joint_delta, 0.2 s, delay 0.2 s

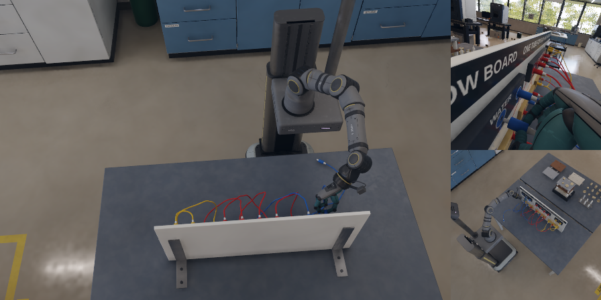R joints -37 51 -51 61 -6 56 113, 670 -13 225, 55 -2 -83, -3 -100 0, 3, tips 15 27 90, 16 47 91, 5 37 53. Torso joints 572. Base. Camera 1249 -345 1574, -54 0 -84, 5 100 -3

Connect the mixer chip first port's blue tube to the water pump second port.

R518522504458506520510497t502514492i503486491m500500500 B500500500
